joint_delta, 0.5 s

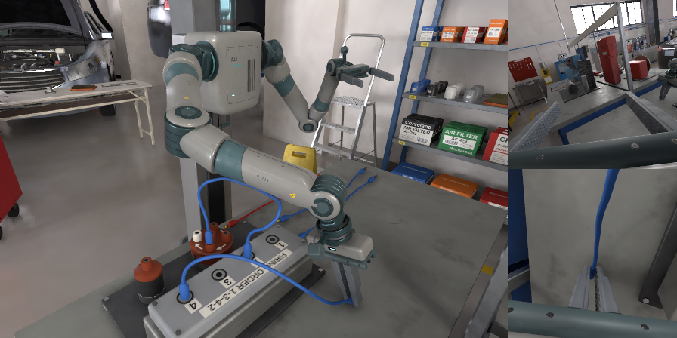R joints 72 44 -85 59 85 -59 111, 792 -422 26, 30 13 -95, -95 12 -28, 10. L joints 13 31 19 144 -118 68 -4, 553 270 379, 85 -52 -7, -52 -85 -10, 128. Torso joints 732. Base. Camera 913 -937 573, -55 71 -44, 79 62 1

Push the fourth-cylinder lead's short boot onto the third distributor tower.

R545540498596455471461490 L500500500501500500500500 B500500500
